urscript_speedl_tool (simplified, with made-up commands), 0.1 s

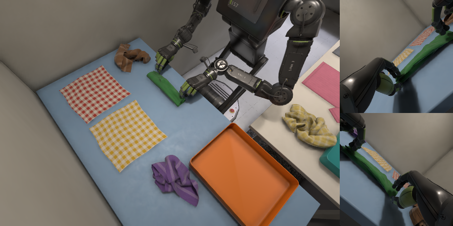R -7 793 692, -44 82 -38, -49 -57 -66, 20, tips 15 29 125, 24 65 126, 6 64 125, -10 40 65, -21 39 59. L 118 795 527, -43 82 -37, 74 56 38, 20, tips 15 -29 124, 24 -64 125, 6 -64 125, -10 -41 63, -21 -39 58. Base. Camera 830, 5 88 46, 100 -5 0

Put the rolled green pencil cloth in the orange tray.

right: speedl(in_tool([-0.023, -0.047, -0.029, 0.00, 0.00, 0.00]), a=5)
right: rq_move(201)
right: set_thumb([0.000, 0.000, 0.000])
right: set_index([0.000, 0.000, 0.000])
right: set_middle([0.000, 0.000, 0.000])
right: set_ring([0.000, 0.000, 0.000])
right: set_little([0.000, 0.000, 0.000])
left: speedl(in_tool([-0.025, 0.042, -0.033, 0.00, 0.00, 0.00]), a=5)
left: rq_move(201)
left: set_thumb([0.000, 0.000, 0.000])
left: set_index([0.000, 0.000, 0.000])
left: set_middle([0.000, 0.000, 0.000])
left: set_ring([0.000, 0.000, 0.000])
left: set_little([0.000, 0.000, 0.000])
set_base([0.000, 0.000, 0.00])
